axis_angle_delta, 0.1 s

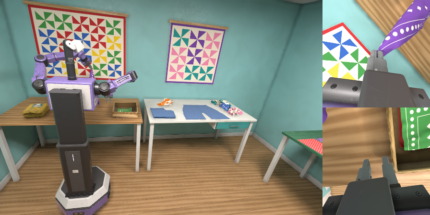R 442 -220 186, 25 8 -96, 4 -100 -7, 27. L 596 -26 525, 56 -33 -76, -30 78 -55, 1. Base. Camera -1305 -464 881, 90 -20 -39, -17 -98 9

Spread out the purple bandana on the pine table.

right position: 0.1 -0.1 0.0; rotation: 0.01 0.01 -1.00 1.0
left position: -0.8 -0.2 0.0; rotation: -0.22 0.10 0.97 2.1; gripper: 0.0
